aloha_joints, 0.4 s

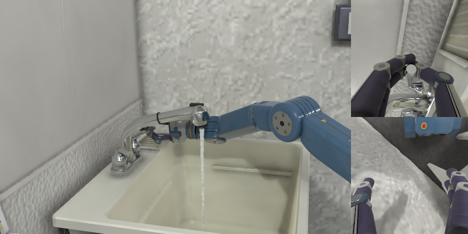R joints 171 0 119 0 -52 -90, 432 -225 863, -3 0 -100, 0 100 0, 126, tips 0 -75 146, 12 74 147, -12 74 147. L joints 117 8 51 -121 -39 135, 867 447 954, 77 64 -6, 5 -16 -99, 0, tips 0 5 143, 12 2 145, -12 0 145. Torso joints 503. Camera -365 984 1392, 85 -44 -29, -47 -88 -3
[2.043, 0.132, 0.886, -2.104, -0.689, 2.353, 0.00, 0.000, 0.005, 0.143, 0.012, 0.002, 0.145, -0.012, 0.000, 0.145, 2.985, 0.001, 2.084, -0.001, -0.912, -1.570, 1.00, 0.000, -0.075, 0.146, 0.012, 0.074, 0.147, -0.012, 0.074, 0.147, 0.503]

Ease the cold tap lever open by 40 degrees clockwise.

[2.051, 0.131, 0.902, -2.110, -0.696, 2.362, 0.00, 0.000, 0.008, 0.143, 0.012, 0.000, 0.145, -0.012, -0.002, 0.145, 2.986, 0.001, 2.084, -0.001, -0.912, -1.570, 1.00, 0.000, -0.075, 0.146, 0.012, 0.074, 0.147, -0.012, 0.074, 0.147, 0.503]
